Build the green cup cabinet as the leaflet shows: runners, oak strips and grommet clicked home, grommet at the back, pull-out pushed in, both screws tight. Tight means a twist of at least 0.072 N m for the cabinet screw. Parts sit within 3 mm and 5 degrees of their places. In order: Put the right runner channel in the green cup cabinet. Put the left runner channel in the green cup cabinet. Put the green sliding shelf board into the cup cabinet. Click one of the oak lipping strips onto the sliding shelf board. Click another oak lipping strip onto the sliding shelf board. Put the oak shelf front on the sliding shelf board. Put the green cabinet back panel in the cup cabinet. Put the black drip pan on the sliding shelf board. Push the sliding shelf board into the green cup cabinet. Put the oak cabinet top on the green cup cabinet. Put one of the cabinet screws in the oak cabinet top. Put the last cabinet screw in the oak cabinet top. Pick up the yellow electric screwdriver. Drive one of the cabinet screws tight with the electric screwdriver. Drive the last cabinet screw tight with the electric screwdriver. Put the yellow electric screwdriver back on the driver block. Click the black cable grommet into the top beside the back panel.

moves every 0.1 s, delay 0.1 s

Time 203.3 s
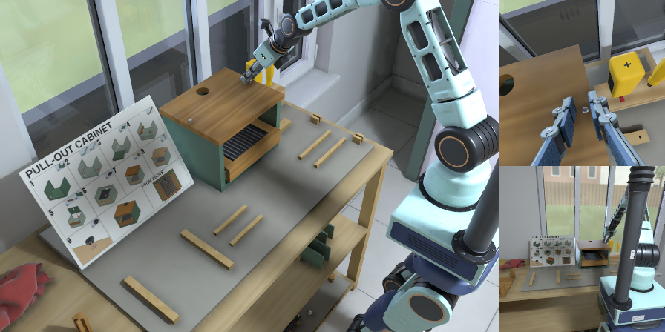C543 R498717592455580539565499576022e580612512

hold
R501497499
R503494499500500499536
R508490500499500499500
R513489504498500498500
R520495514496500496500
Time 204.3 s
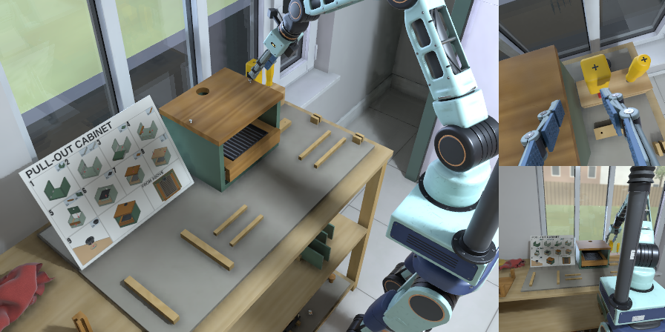C543 R508715600461586533565500576058e584614516

R503513512500500500500
R501506505
hold
hold
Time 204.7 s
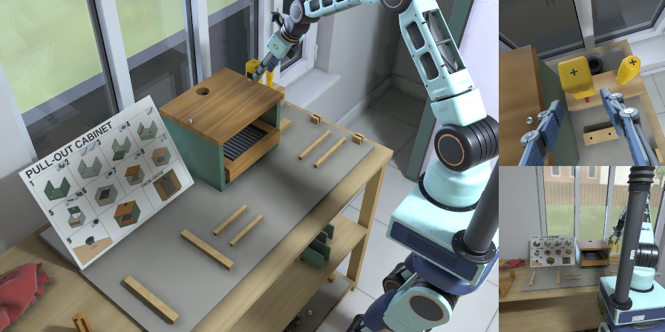C543 R510722606462587532564500576058e584619522

hold
R496504504
R492509508500501500500
R488515511500502500500
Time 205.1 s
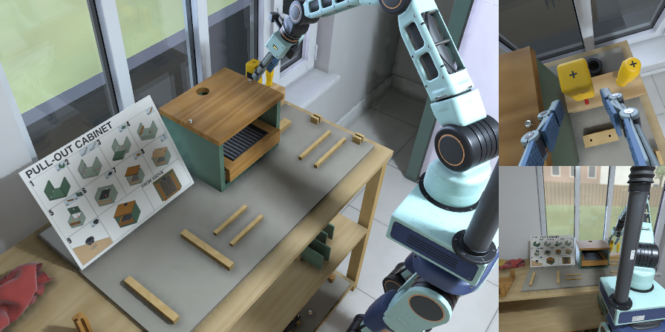C543 R509723607462587532565500576058e583620523

R485518513
R486520512501501500500
R489521510
R492518507
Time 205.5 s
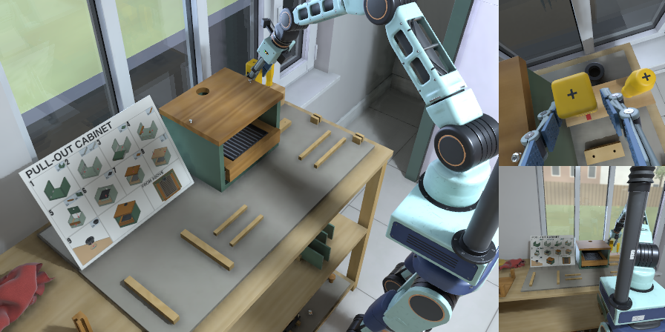C543 R504731612463587533566499575058e577628527

R495513505
R497507503
R499503501
R499500501
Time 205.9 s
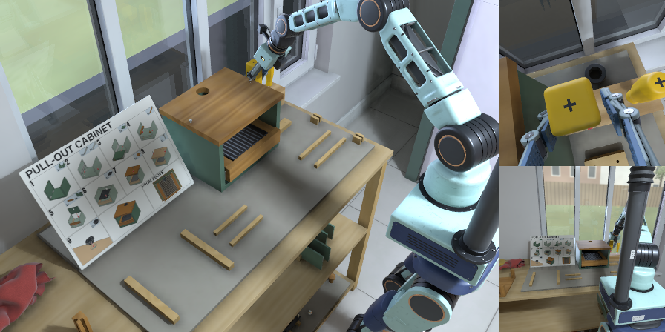C543 R501736614463587534566499575058e575634529

hold
R500500500
hold
R500500500500500500460
R500500500500500500460
R500500500500500500460
